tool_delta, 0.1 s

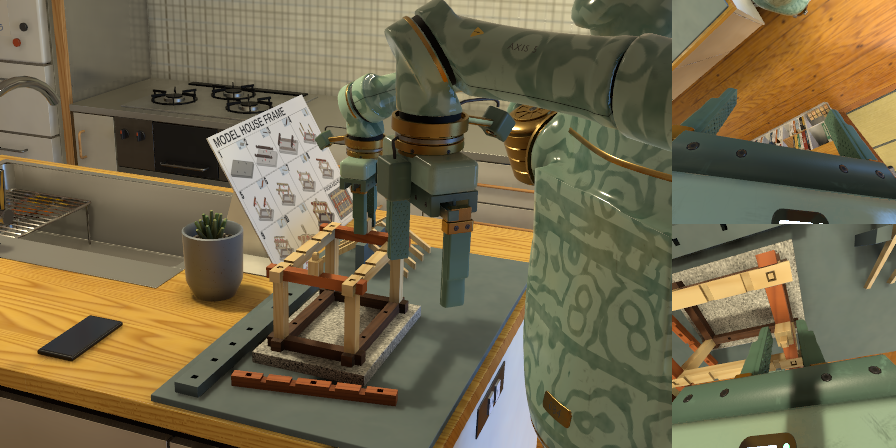R 53 549 1500, 1 100 -1, 40 0 92, 31. L 87 353 837, 0 100 0, 35 0 -94, 110. Base. Camera 732, 0 34 94, 100 -1 0

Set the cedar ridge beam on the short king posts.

R499501481500500500500 L500500500 B500500500
